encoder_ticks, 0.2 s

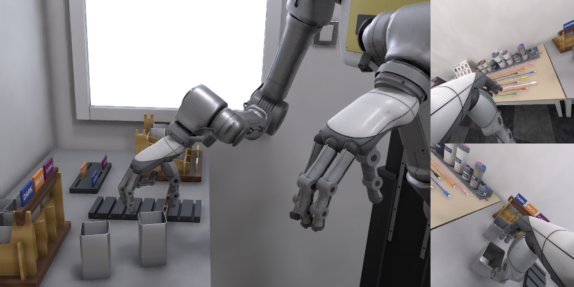R joints 0 24 -32 117 -10 -82 55, 498 -247 138, 0 0 -100, 95 -30 0, 67, tips 12 9 134, 26 92 135, 7 93 136, -11 44 71. L joints 7 -2 -17 144 -12 -115 11, 445 200 322, 0 0 -100, -100 0 0, 104, tips 9 10 133, 25 -112 135, 6 -113 135, -11 -113 131. Torso joints 874. Base. Camera 852 540 560, -51 -80 -31, -85 53 4
2047,2319,1686,3380,1935,1117,2675,67,12,9,134,26,92,135,7,93,136,-11,44,71,2131,2028,1855,3685,1908,738,2168,104,9,10,133,25,-112,135,6,-113,135,-11,-113,131,874,0,0,2048

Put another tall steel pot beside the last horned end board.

2044,2313,1684,3361,1926,1132,2682,67,12,9,134,26,91,135,7,92,136,-11,44,71,2131,2027,1855,3685,1908,738,2168,104,9,10,133,25,-112,135,6,-113,135,-11,-113,131,874,0,0,2048
